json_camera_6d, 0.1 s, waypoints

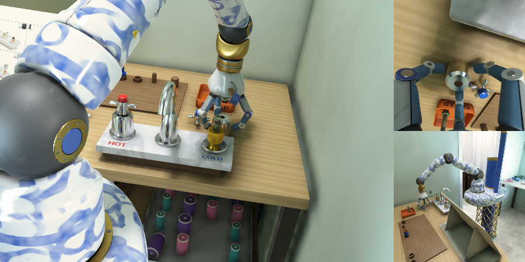R 60 -19 996, -10 85 52, -92 -27 27, 60, tips 0 -38 139, 33 19 139, -33 19 140. Base. Camera 1372, 10 -85 -52
{"arm": {"position": [0.060, -0.019, 0.996], "rotation": [-0.372, 0.457, -0.808, -0.923, -0.274, 0.270], "gripper": 0.060, "thumb": [0.000, -0.038, 0.139], "index": [0.033, 0.019, 0.139], "middle": [-0.033, 0.019, 0.140]}, "base": [0.000, 0.000, 0.000]}

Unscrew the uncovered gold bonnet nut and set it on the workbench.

{"arm": {"position": [0.062, -0.042, 0.981], "rotation": [-0.372, 0.458, -0.807, -0.924, -0.269, 0.273], "gripper": 0.060, "thumb": [0.000, -0.039, 0.139], "index": [0.033, 0.019, 0.140], "middle": [-0.033, 0.019, 0.140]}, "base": [0.000, 0.000, 0.000]}
